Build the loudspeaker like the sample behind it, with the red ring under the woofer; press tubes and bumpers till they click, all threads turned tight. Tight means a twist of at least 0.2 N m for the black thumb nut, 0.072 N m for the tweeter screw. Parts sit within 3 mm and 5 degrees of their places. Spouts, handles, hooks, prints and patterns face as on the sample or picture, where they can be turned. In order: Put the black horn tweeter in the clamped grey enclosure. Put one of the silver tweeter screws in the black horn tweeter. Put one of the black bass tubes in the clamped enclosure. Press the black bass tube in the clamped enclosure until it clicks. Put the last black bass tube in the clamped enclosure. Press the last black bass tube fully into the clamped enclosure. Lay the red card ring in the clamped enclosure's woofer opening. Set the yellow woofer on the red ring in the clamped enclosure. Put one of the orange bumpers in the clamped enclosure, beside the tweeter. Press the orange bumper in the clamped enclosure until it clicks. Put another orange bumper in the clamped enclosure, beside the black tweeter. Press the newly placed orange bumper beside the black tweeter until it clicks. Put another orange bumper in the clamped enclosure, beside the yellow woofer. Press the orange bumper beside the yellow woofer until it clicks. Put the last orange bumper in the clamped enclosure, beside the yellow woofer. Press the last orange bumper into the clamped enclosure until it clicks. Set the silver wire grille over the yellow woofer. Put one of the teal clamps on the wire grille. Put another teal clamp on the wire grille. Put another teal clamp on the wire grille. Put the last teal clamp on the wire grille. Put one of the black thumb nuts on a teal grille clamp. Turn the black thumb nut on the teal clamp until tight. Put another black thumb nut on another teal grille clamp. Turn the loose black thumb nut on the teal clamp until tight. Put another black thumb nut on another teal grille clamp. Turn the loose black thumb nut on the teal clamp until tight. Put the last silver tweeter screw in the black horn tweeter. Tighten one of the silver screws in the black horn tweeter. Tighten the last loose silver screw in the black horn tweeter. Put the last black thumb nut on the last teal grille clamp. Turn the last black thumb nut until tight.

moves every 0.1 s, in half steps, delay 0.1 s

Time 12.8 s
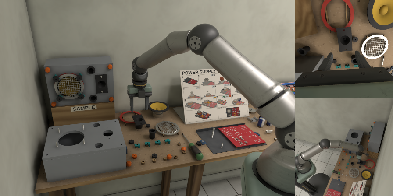C527 R495638492500600500595500530063e548536432

R499552517501498501500
R498534507
R500520503
R500508500
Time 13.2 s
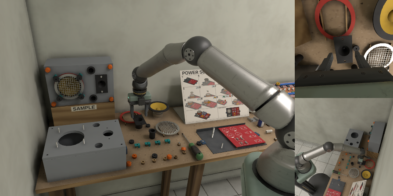C527 R495650497500600500595500531063e546546437

hold
hold
hold
R500510503
